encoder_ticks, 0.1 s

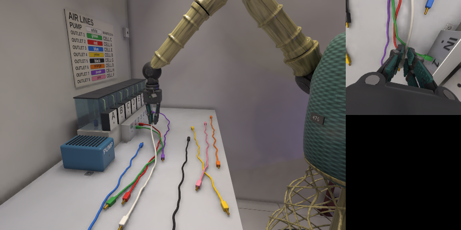R joints 137 -2 -7 97 9 -41 85, 785 -270 84, -1 0 -100, 99 -11 -1, 13. Torso joints 528. Base. Camera 689 629 379, 0 -96 -29, -100 0 1
3611,2027,1966,3152,2154,1577,3018,13,528,0,0,2048

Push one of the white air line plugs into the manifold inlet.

3602,2040,1984,3130,2125,1574,2960,0,528,0,0,2048
